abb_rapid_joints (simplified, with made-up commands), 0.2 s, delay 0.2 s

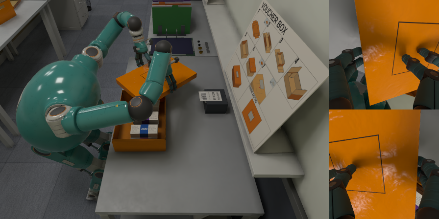R joints 134 36 -66 83 -75 89 -48, 499 100 150, 1 28 -96, 61 -76 -21, 118, tips 0 -66 145, 12 68 145, -12 70 145. L joints 108 99 -38 133 -63 88 18, 394 214 155, 20 -23 -95, 61 -73 31, 76, tips 0 45 145, 12 -49 146, -12 -49 146. Torso joints 304. Base. Camera 516 -806 871, -2 70 -72, 100 1 -1
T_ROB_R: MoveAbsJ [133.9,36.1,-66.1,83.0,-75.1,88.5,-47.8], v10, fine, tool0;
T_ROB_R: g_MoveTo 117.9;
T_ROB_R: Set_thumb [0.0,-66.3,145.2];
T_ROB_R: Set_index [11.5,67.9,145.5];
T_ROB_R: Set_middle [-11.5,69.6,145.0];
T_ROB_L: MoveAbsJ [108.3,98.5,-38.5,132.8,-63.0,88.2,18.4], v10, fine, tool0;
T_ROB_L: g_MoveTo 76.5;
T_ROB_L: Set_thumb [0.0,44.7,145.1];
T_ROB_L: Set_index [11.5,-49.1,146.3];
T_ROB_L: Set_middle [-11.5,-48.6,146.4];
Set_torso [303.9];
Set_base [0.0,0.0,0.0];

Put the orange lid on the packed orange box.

T_ROB_R: MoveAbsJ [128.6,45.6,-61.2,90.1,-69.5,94.0,-72.0], v200, fine, tool0;
T_ROB_R: g_MoveTo 99.9;
T_ROB_R: Set_thumb [0.0,-66.2,145.2];
T_ROB_R: Set_index [11.5,53.4,148.7];
T_ROB_R: Set_middle [-11.5,51.0,149.2];
T_ROB_L: MoveAbsJ [129.2,69.7,-48.3,140.6,-69.6,95.4,75.9], v600, fine, tool0;
T_ROB_L: g_MoveTo 57.5;
T_ROB_L: Set_thumb [0.0,44.9,145.0];
T_ROB_L: Set_index [11.5,-31.8,146.0];
T_ROB_L: Set_middle [-11.5,-32.4,146.0];
Set_base [-0.2,-0.2,0.0];
